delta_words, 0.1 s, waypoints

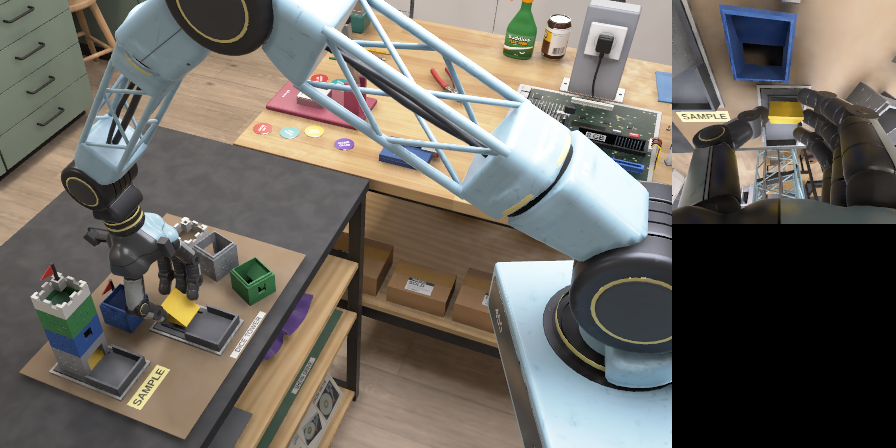R -288 902 830, 21 98 1, 38 -9 92, 42, tips 0 -31 176, 30 25 177, 0 34 179, -30 25 177. Camera 965, 0 66 75, 100 0 0

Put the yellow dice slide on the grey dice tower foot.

R down 3 near 1 tipaway 1 tipright 1 close 15t500505498i500501500m500490498r500501500
